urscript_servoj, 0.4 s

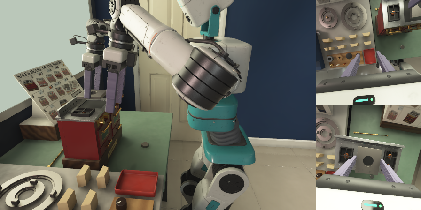R joints 110 -7 -94 55 100 -91 61, 545 71 311, 20 -1 -98, 1 -100 1, 90. L joints 134 72 -99 121 -70 104 50, 365 321 363, 20 0 -98, 0 -100 0, 63. Torso joints 362. Base. Camera 169 871 592, 11 -92 -38, -99 -12 -1
servoj([1.9161, -0.1201, -1.6484, 0.9642, 1.7407, -1.5800, 1.0714]) # right
rq_move(75) # right
servoj([2.3411, 1.2649, -1.7338, 2.1146, -1.2223, 1.8094, 0.8788]) # left
rq_move(130) # left
set_torso([0.362])
set_base([0.000, 0.000, 0.0000])

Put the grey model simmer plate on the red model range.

servoj([1.8735, -0.1060, -1.6743, 1.0132, 1.7070, -1.5243, 1.1040]) # right
rq_move(95) # right
servoj([2.3408, 1.2680, -1.7336, 2.1176, -1.2218, 1.8079, 0.8791]) # left
set_base([0.000, 0.000, -0.0001])
